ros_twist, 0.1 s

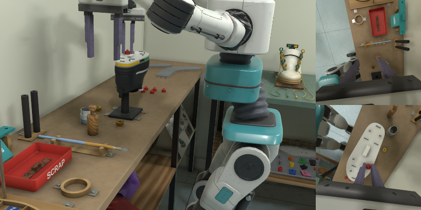R 464 -28 235, 0 0 -100, 95 31 0, 20. L 392 362 291, 0 0 -100, 100 -1 0, 70. Base. Camera -19 1282 485, 24 -91 -32, -96 -27 4

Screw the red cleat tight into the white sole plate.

right_twist: {linear: {x: 0.000, y: 0.000, z: 0.000}, angular: {x: -0.04, y: 0.00, z: -2.26}}
right_gripper: {position: 0.000}
left_twist: {linear: {x: 0.000, y: 0.000, z: 0.000}, angular: {x: 0.00, y: 0.00, z: 0.00}}
left_gripper: {position: 0.070}
cmd_vel: {linear: {x: 0.000, y: 0.000}, angular: {z: 0.00}}
